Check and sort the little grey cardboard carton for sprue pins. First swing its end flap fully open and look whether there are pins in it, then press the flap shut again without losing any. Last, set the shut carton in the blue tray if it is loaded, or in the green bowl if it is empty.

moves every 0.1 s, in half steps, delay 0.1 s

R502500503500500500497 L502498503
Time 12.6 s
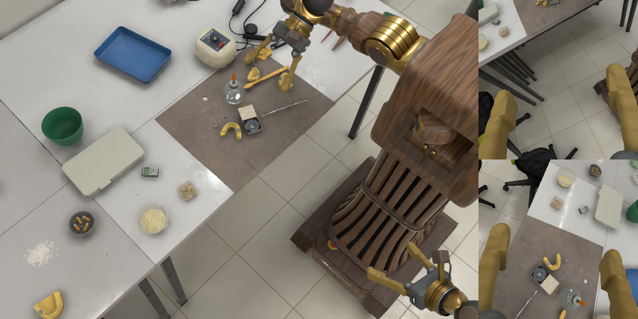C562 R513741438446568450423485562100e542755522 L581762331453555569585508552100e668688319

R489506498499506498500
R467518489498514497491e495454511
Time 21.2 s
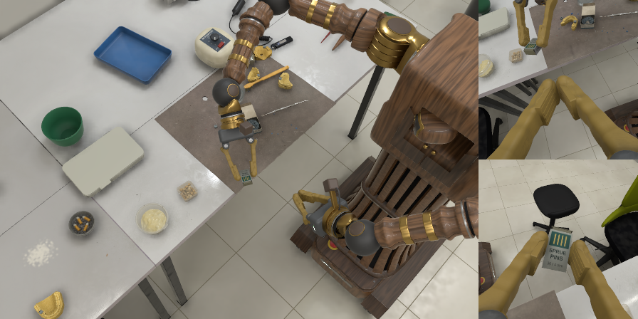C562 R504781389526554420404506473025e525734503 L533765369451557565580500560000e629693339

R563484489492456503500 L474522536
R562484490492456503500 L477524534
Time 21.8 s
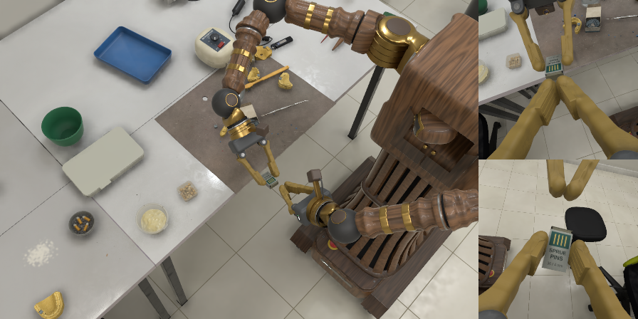C562 R518777385551550430419500441025e522734495 L526771377450557565580500561000e622699344

L502500503
hold
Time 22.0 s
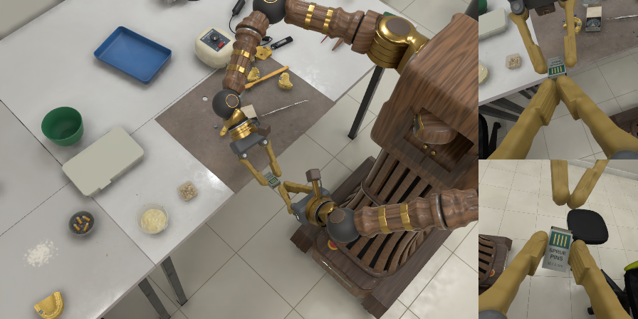C562 R519777385552550431420499440025e522734495 L526771377450557565580500561000e621700344

hold
hold
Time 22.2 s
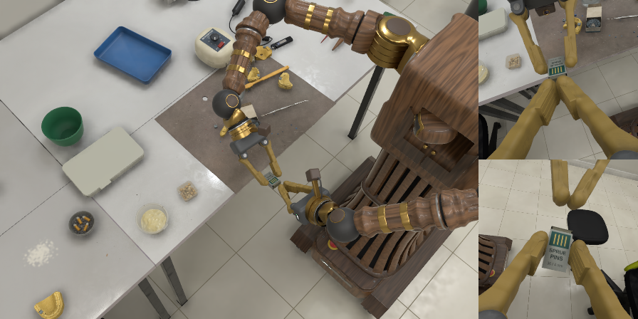C562 R519777385552550431420500440025e522734495 L526771377450557565580500561000e621700344

hold
L507498503
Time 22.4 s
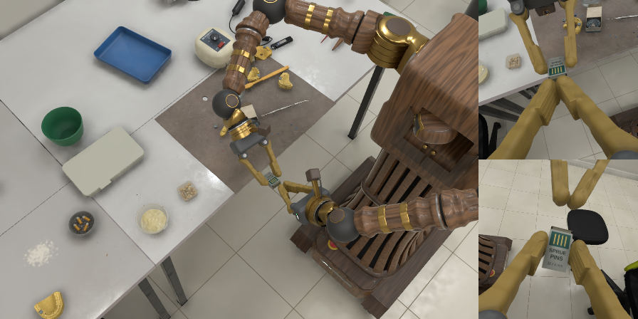C562 R519777385552550431420500440025e522734495 L526771377450557565579500561000e621700344

hold
hold
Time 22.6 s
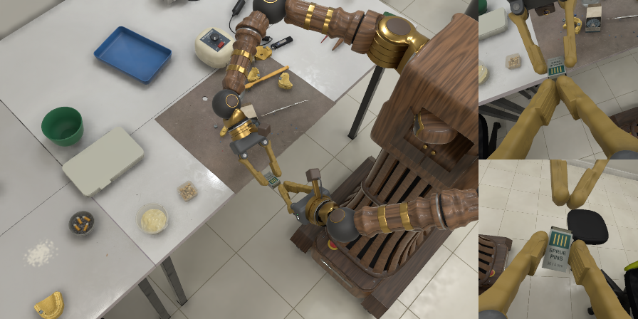C562 R519777385552550431420500440025e522734495 L526771377450557565579500561000e621700344

hold
L494496512
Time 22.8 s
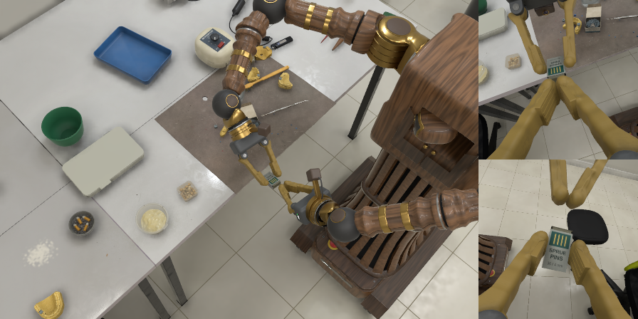C562 R519777385552550431420500440025e522734495 L526771377450557565579500561000e621699344

L485496523
L479496532
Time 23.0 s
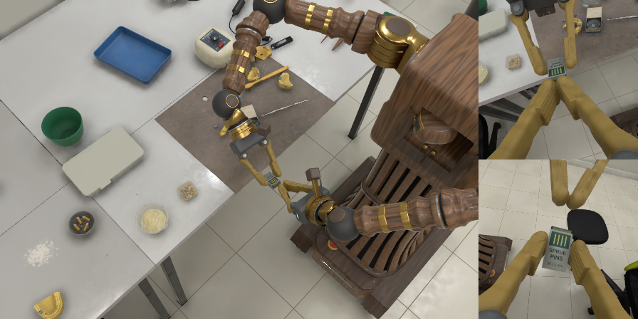C562 R519777385552550431420500440025e522734495 L525771378450557565580500561000e621699344

L479496532
L484500529
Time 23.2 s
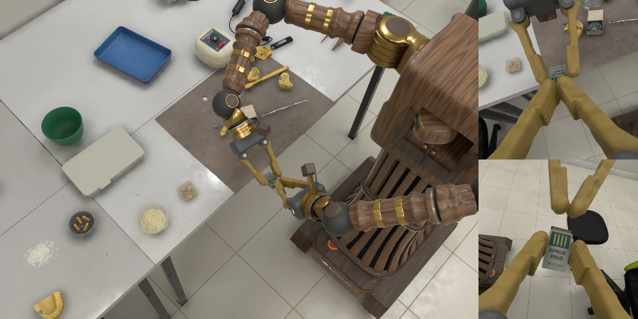C562 R519777385552550431420500440025e522734495 L523771381450557565580500561000e619700346

L489502523
L495504513
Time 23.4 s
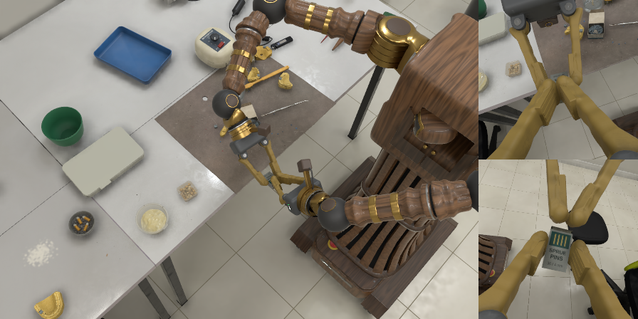C562 R519777385552550431420500440025e522734495 L521771383451557565580500561000e618701349

L501504504
L504504499
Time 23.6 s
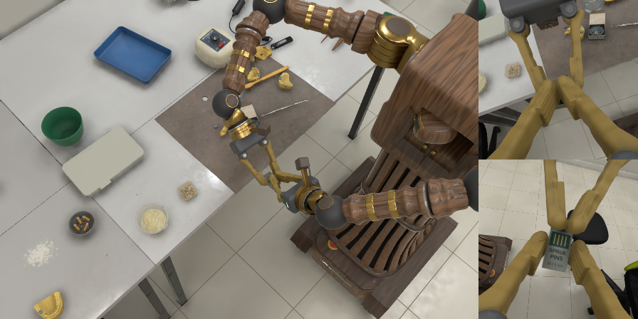C562 R519777385552550431420500440025e522734495 L520771384450557565580500561000e617702349

L508504497
L509504496
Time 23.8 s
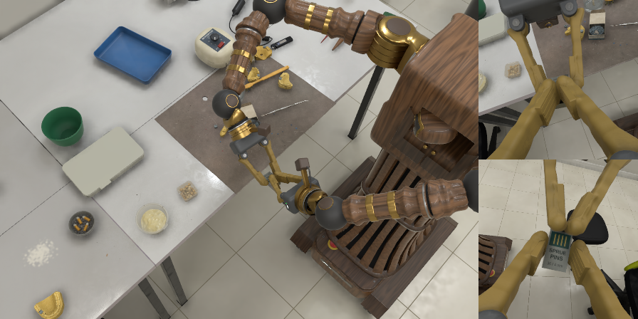C562 R519777385552550431420500440025e522734495 L520772384450557565580500561000e617702349

L511504495
L510502493
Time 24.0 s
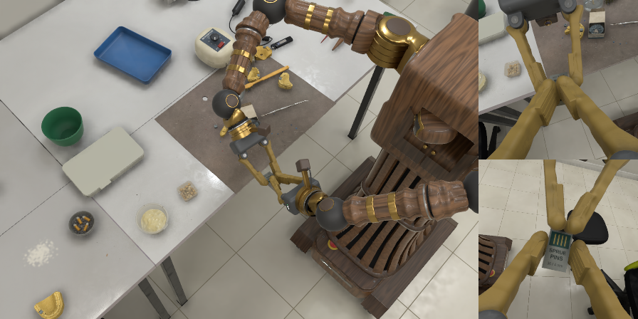C562 R519777385552550431420500440025e522734495 L521772384450557565580500561000e617702349

L510500493
L510502493
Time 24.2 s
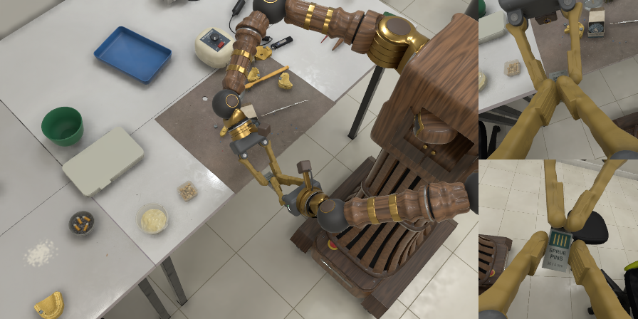C562 R519777385552550431420500440025e522734495 L521772383450557565580500561000e617702348

L510502493
L511504492
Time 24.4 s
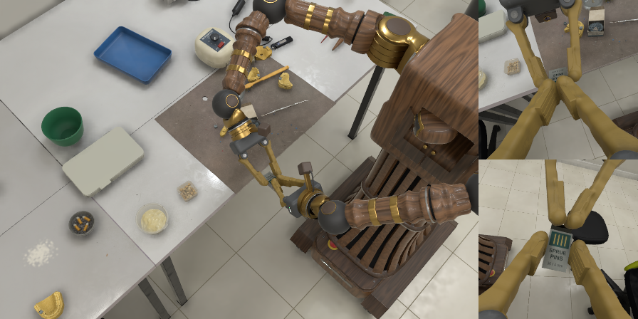C562 R519777385552550431420500440025e522734495 L522773382450557565579500561000e618702347

L511506492
L511508495
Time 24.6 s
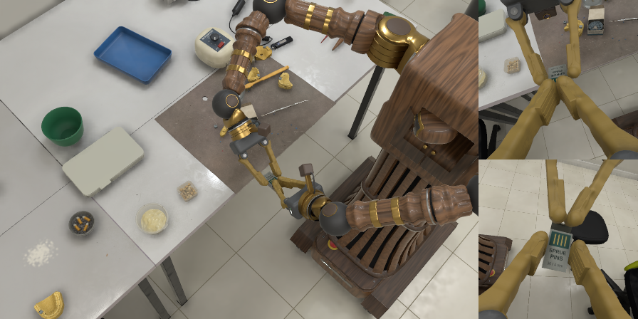C562 R519777385552550431420500440025e522734495 L522773381450557565580500561000e618702347

L509508496
L509510496
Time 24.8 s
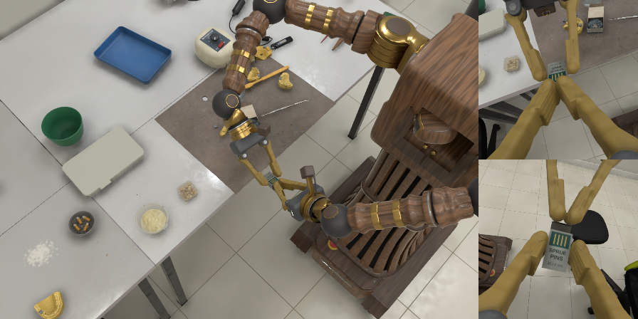C562 R519777385552550431420500440025e522734495 L523774380450557565580500561000e618702346

L508510497
L508510497
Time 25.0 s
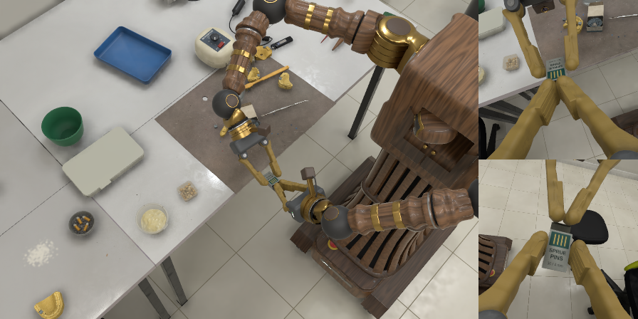C562 R519777385552550431420500440025e522734495 L524775380450557565579500561000e618703345

L508512497
L511516492
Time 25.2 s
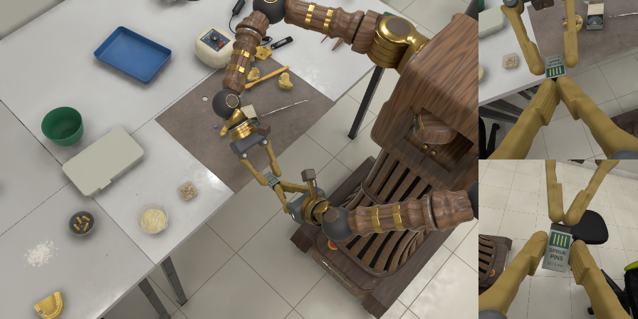C562 R519777385552550431420500440025e522734495 L524776379450557565579500561000e619703345

L515520487
L519526482
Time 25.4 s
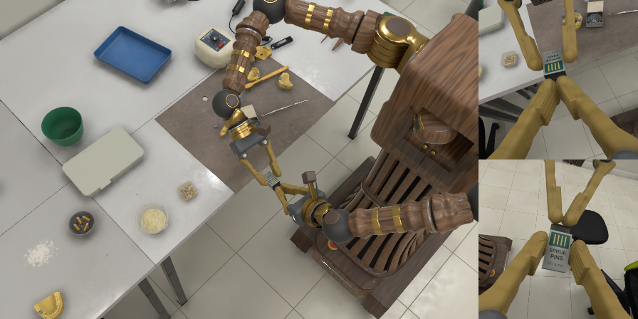C562 R519777385552550431420500440025e522734495 L524777379450557565580500561000e619704344

L519528482
L513520488
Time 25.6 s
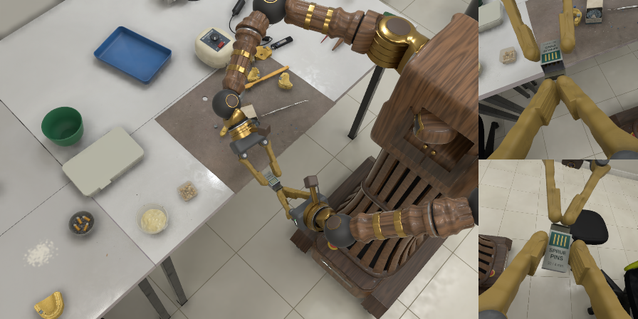C562 R519777385552550431420500440025e522734495 L526780377450557565580500561000e619705342

hold
hold
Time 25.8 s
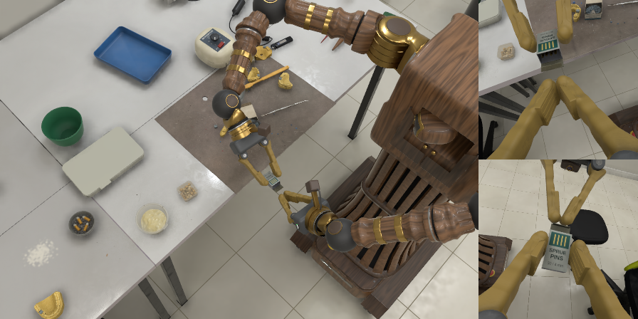C562 R519777385552550431420500440025e522734495 L527782376450557565580500561000e620706341

L504500502
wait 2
L499502508
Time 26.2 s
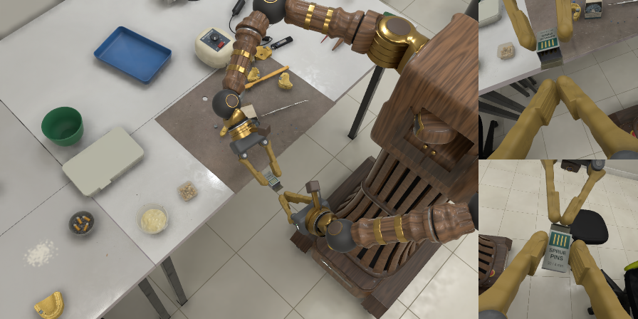C562 R519777385552550431420500440025e522734495 L527782375450557565580500561000e620707340

L493506515500498500500
L491502519
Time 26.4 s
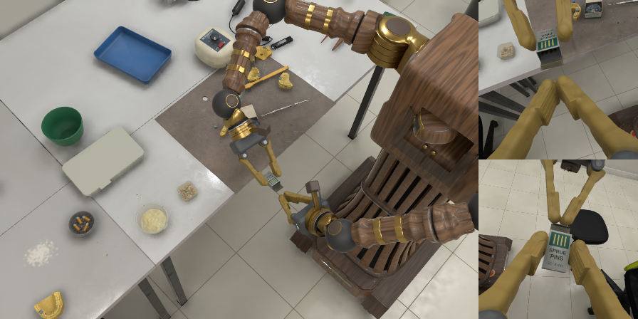C562 R519777385552550431420500440025e522734495 L527782376450557565580500561000e619707341

L491496519
L497488512
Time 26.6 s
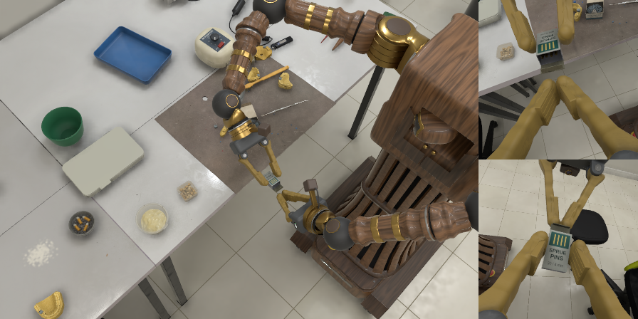C562 R519777385552550431420500440025e522734495 L525783377450557565579500561000e618708342

L500484507
L502482503
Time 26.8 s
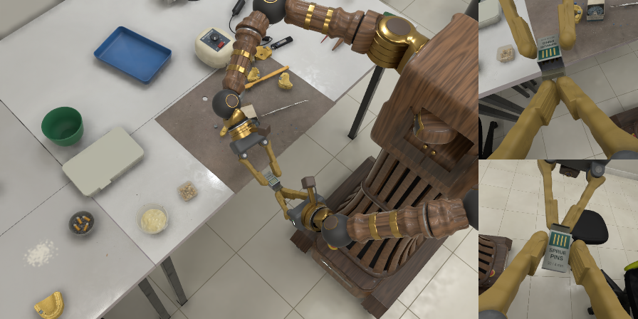C562 R519777385552550431420500440025e522734495 L524782378450558565579500561000e618707343

L502482506
L499484508
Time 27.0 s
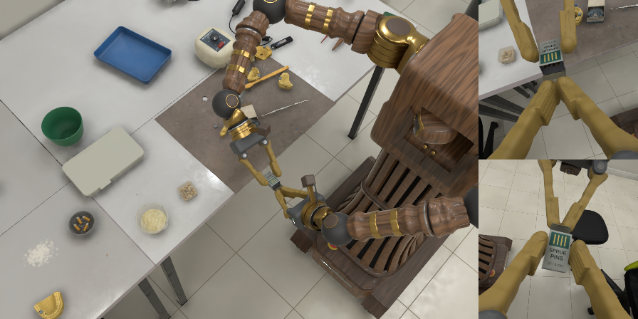C562 R519777385552550431420500440025e522734495 L524781378450557565579500561000e618706343

L497486510
L499490508
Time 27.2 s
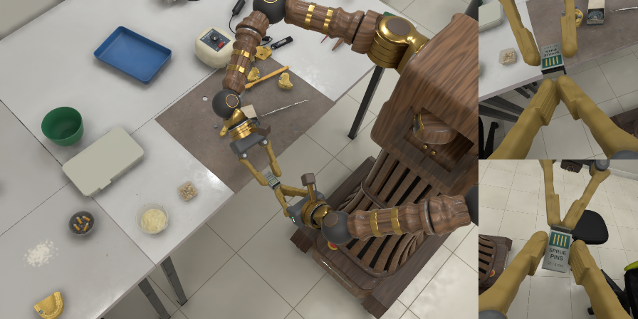C562 R519777385552550431420500440025e522734495 L524779379450557565579500561000e618706344

L499494508
hold
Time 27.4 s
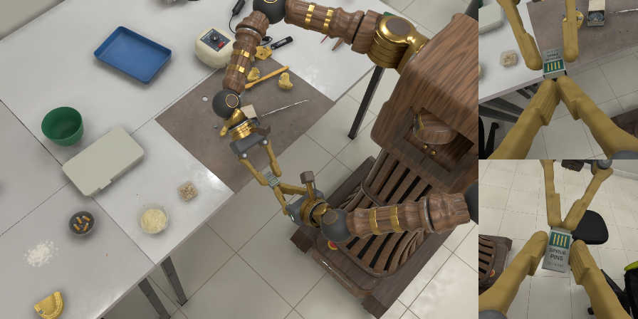C562 R519777385552550431420500440025e522734495 L523778380450558565579500561000e618705344

L502498506
L502500506
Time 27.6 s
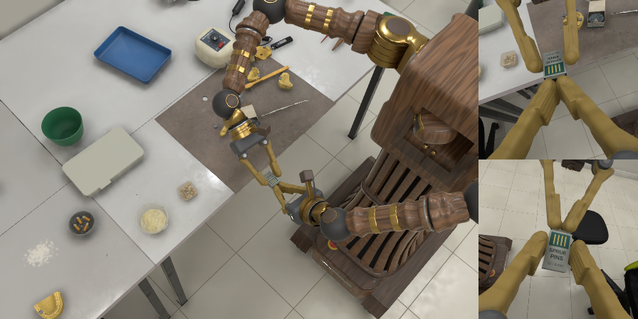C562 R519777385552550431420500440025e522734495 L523778380450558565579500561000e618705345

hold
L501500504
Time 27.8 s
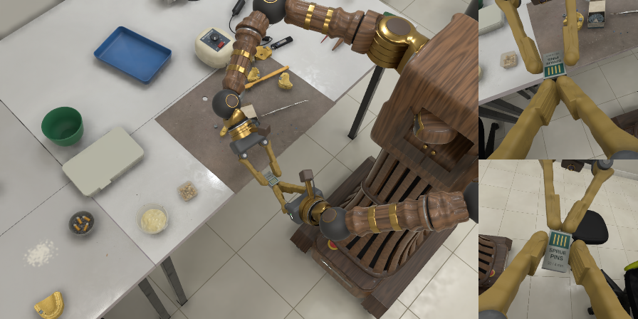C562 R519777385552550431420500440025e522734495 L523778380450557565579500561000e617705345

hold
hold
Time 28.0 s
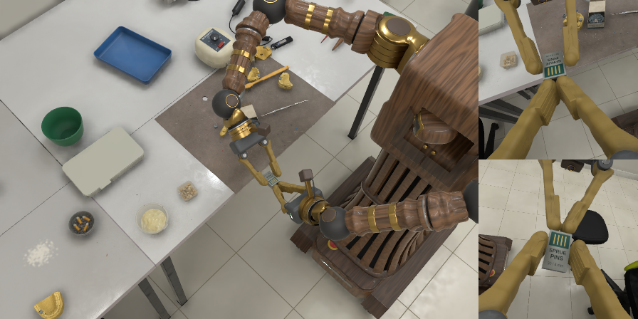C562 R519777385552550431420500440025e522734495 L523778381450557565579500561000e617705345

hold
R488498521502508499500 L513494488
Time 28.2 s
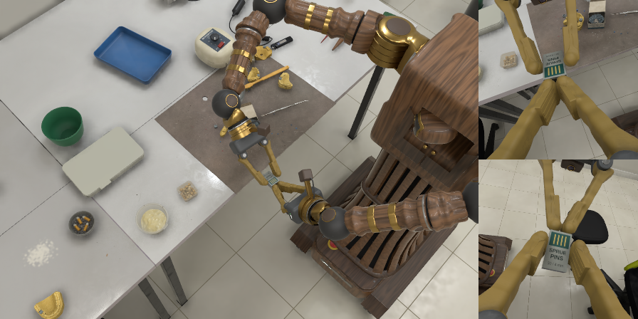C562 R519777385552550431420500440025e522734495 L523778381450557565579500561000e617705345

R470498541503518498500 L526488471500500500510
R454498560503530498500 L542482453500500500511
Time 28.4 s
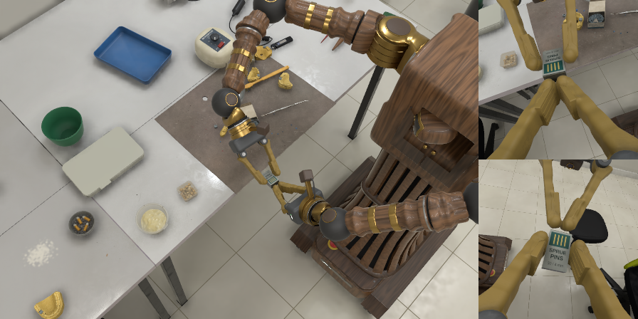C562 R518777387550550430418500442025e522734496 L523778379450557565579500561000e617705345

R447496567503538498500 L549478445500500500529
R444496572505544497500 L548476443
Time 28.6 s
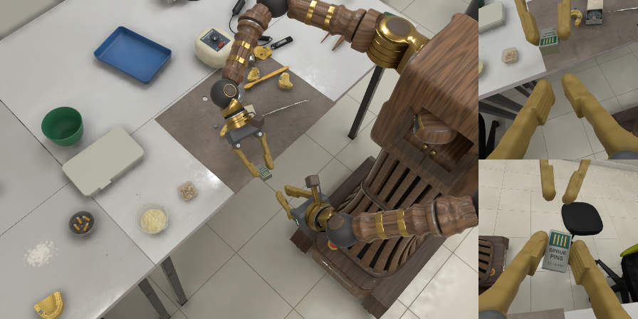C562 R513777392544551425413501450025e524734501 L527776375450557565579500561011e620703342

R442496574505546497500 L544476449500500500537
R444494572505544497500 L539476455
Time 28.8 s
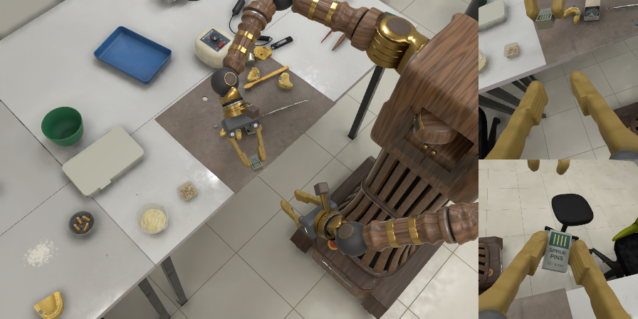C562 R508777398533551421407503463025e528735508 L531774370450557565579500561038e624701339

R442494571505544497500 L537478456500500500522
R442496571505544497500 L536478457
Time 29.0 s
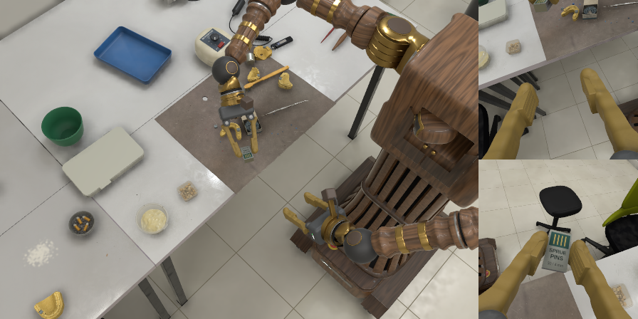C562 R502777405523552418403505476025e532736514 L534772366450557565579500561053e627699336

R444496572505546497500 L535480460500500500520
R444496572505544497500 L531482468
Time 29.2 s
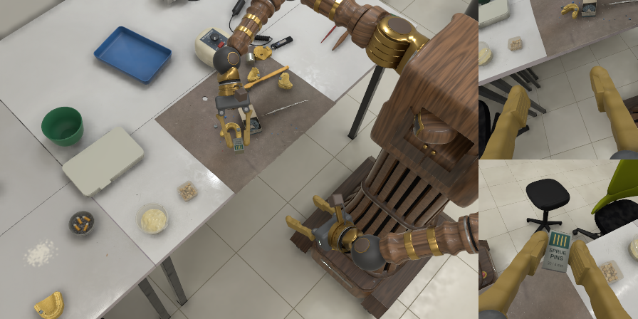C562 R497777411512553416401506490025e537738519 L537771361450557565579500561073e630697334

R444494572505544497500 L524484475
R442496574505544497500 L516490484
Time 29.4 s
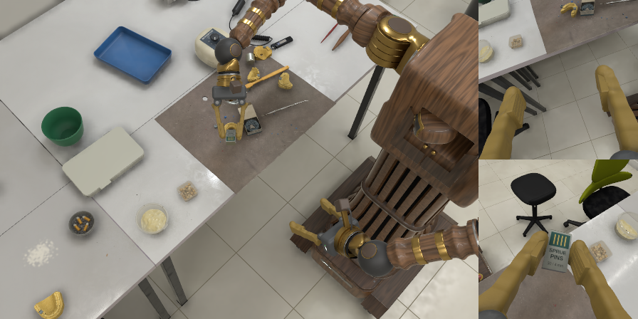C562 R492776417501554416400507504025e541739524 L540769358450557565579500561080e633695333

R443496575505546497500
R444498577505546497500
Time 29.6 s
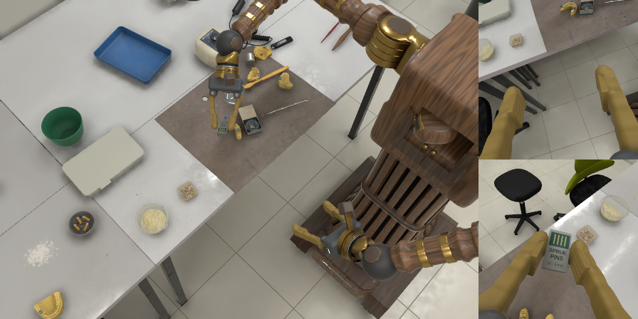C562 R486776424490556418402508518025e544740527 L541768357450557565579500561080e634694332

R443498578506544498500
R443498578506544498500
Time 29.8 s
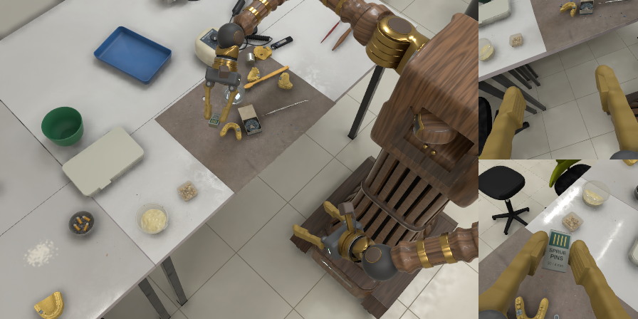C562 R481776430479557421406509531025e548741530 L541768357450557565579500561080e635694332

R441498579505544497500
R442500581505546497500
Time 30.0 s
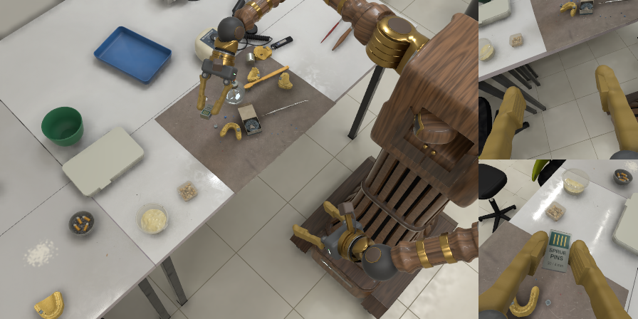C562 R476776437469559425411509544025e551741532 L541768357450558565579500561080e635694332

R442500584505546497500e488484494
R443502585505546497500
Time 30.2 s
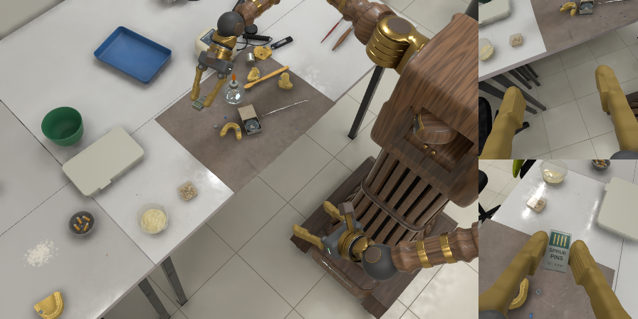C562 R470776444460560431418509556025e553741533 L541768357450557565579500561080e635694332

R441502586505546497500
R441502586505544497500
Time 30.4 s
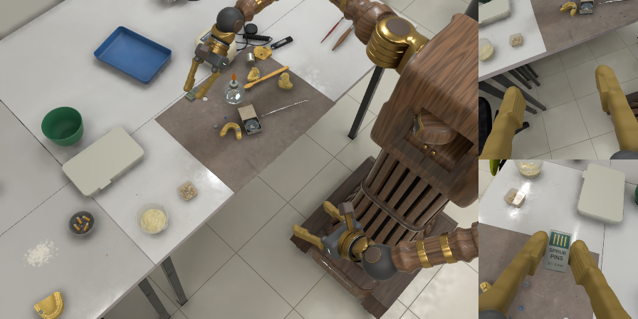C562 R465776452451562438427509567025e554740534 L541768357450557565579500561080e635695332

R441504589506544498500
R442504591506546498500
